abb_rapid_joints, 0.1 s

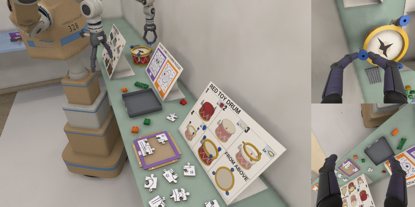R joints 138 39 -123 119 -72 30 87, 338 -286 338, 0 0 -100, 21 98 0, 126, tips 0 -74 146, 0 74 147. L joints 97 47 -113 78 -73 8 145, 428 415 162, 0 0 -100, -92 -40 0, 19, tips 0 19 145, 0 -17 146. Torso joints 588. Base. Camera 729 -1078 765, -14 77 -63, 99 16 -2
T_ROB_R: MoveAbsJ [137.5,38.5,-122.8,118.9,-72.3,30.5,86.5], vmax, fine, tool0;
T_ROB_R: g_MoveTo 126.1;
T_ROB_R: Set_thumb [0.0,-74.4,146.1];
T_ROB_R: Set_index [0.0,73.7,146.7];
T_ROB_L: MoveAbsJ [97.3,46.9,-113.0,78.3,-73.0,8.1,145.3], vmax, fine, tool0;
T_ROB_L: g_MoveTo 19.3;
T_ROB_L: Set_thumb [0.0,18.6,145.4];
T_ROB_L: Set_index [0.0,-17.3,145.8];
Set_torso [588.3];
Set_base [0.0,0.0,0.0];

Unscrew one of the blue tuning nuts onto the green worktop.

T_ROB_R: MoveAbsJ [137.3,38.6,-122.9,119.0,-72.1,30.2,86.6], vmax, fine, tool0;
T_ROB_R: Set_index [0.0,73.6,146.8];
T_ROB_L: MoveAbsJ [101.1,43.5,-118.4,83.8,-69.7,9.9,126.7], vmax, fine, tool0;
T_ROB_L: g_MoveTo 4.8;
T_ROB_L: Set_thumb [0.0,7.1,141.2];
T_ROB_L: Set_index [0.0,0.0,138.7];
Set_torso [590.4];
